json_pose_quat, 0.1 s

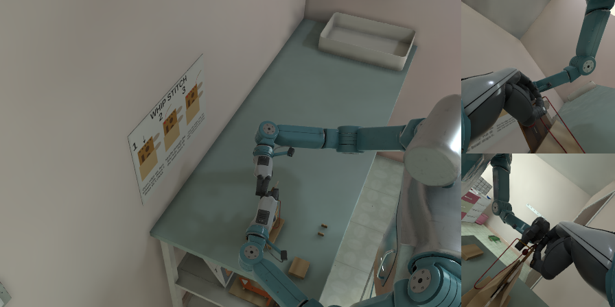R 513 -77 167, -10 62 -78, -5 78 63, 0, tips 18 40 106, 19 51 108, 6 43 68. L 477 -92 170, -7 -87 -49, -6 49 -87, 0, tips 18 -39 107, 20 -52 108, 6 -45 63. Base. Camera 351 828 1339, 19 -66 -72, -96 -27 0
{"right": {"position": [0.513, -0.077, 0.167], "rotation": [0.038, 0.040, -0.941, -0.333], "gripper": 0.000, "thumb": [0.018, 0.040, 0.106], "index": [0.019, 0.051, 0.108], "middle": [0.006, 0.043, 0.068]}, "left": {"position": [0.477, -0.092, 0.170], "rotation": [0.043, 0.008, -0.862, 0.505], "gripper": 0.000, "thumb": [0.018, -0.039, 0.107], "index": [0.020, -0.052, 0.108], "middle": [0.006, -0.045, 0.063]}, "base": [0.000, 0.000, 0.000]}

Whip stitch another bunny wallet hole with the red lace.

{"right": {"position": [0.513, -0.077, 0.166], "rotation": [0.041, 0.039, -0.943, -0.328], "thumb": [0.018, 0.042, 0.105], "index": [0.020, 0.047, 0.106]}, "left": {"thumb": [0.018, -0.037, 0.107], "index": [0.020, -0.056, 0.108]}}
